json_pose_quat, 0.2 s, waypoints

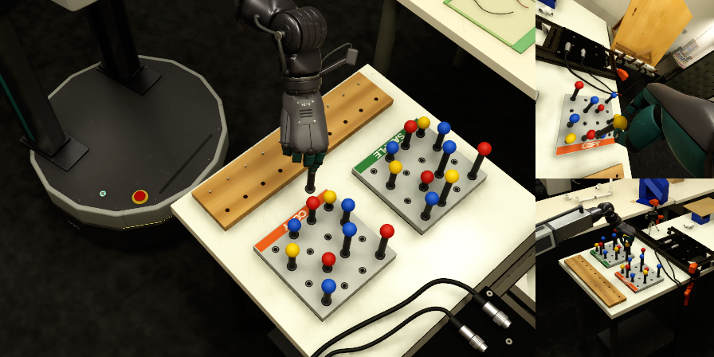R 770 -205 246, -1 1 -100, 64 -76 -1, 5, tips 15 28 121, 15 64 122, 7 33 70, -8 29 64, -17 31 57. Base. Camera 1087 -784 1239, -31 43 -85, 82 57 -1
{"arm": {"position": [0.770, -0.205, 0.246], "rotation": [0.004, -0.939, -0.343, 0.002], "gripper": 0.005, "thumb": [0.015, 0.028, 0.121], "index": [0.015, 0.064, 0.122], "middle": [0.007, 0.033, 0.070], "ring": [-0.008, 0.029, 0.064], "little": [-0.017, 0.031, 0.057]}, "base": [0.000, 0.000, 0.000]}

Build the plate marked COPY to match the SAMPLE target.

{"arm": {"position": [0.816, -0.232, 0.250], "rotation": [0.001, -0.939, -0.343, -0.001], "gripper": 0.000, "thumb": [0.015, 0.037, 0.118], "index": [0.016, 0.055, 0.120], "middle": [0.006, 0.033, 0.070], "ring": [-0.008, 0.029, 0.063], "little": [-0.016, 0.031, 0.058]}}
